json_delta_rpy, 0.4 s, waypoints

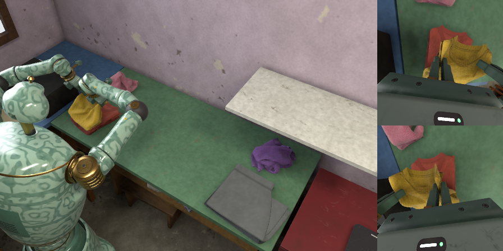R 569 26 139, 35 14 -92, -23 -94 -23, 7. L 602 149 142, 22 -26 -94, -36 -92 17, 7. Base. Camera -431 -872 1296, 64 27 -72, 39 -92 0

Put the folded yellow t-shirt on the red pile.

{"right": {"position": {"x": 19.5, "y": -6.7, "z": -30.5}, "rotation": {"roll": 1.1, "pitch": 3.1, "yaw": -0.1}}, "left": {"position": {"x": 19.5, "y": -5.8, "z": -30.2}, "rotation": {"roll": 0.9, "pitch": 3.2, "yaw": 0.0}, "grip": 0.07}, "base": {"forward": -0.1, "left": 0.1, "turn_left": 0.0}}
